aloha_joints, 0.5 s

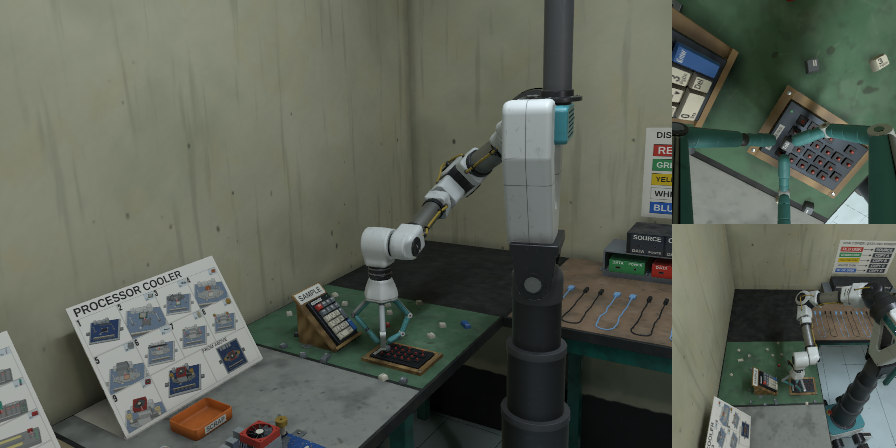R joints 54 43 -100 119 49 -76 -87, 390 -113 11, 0 0 -100, -99 15 0, 23, tips 0 -18 167, 16 9 168, -16 9 167. Torso joints 505. Base. Camera -156 1266 724, 42 -88 -24, -91 -42 -6
[0.949, 0.745, -1.737, 2.085, 0.863, -1.324, -1.517, 0.13, 0.000, -0.018, 0.167, 0.016, 0.009, 0.168, -0.016, 0.009, 0.167, 0.505, 0.000, 0.000, 0.000]

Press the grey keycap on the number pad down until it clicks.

[0.945, 0.748, -1.740, 2.098, 0.855, -1.328, -1.507, 0.08, 0.000, -0.013, 0.167, 0.012, 0.006, 0.168, -0.012, 0.006, 0.167, 0.505, 0.000, 0.000, 0.000]
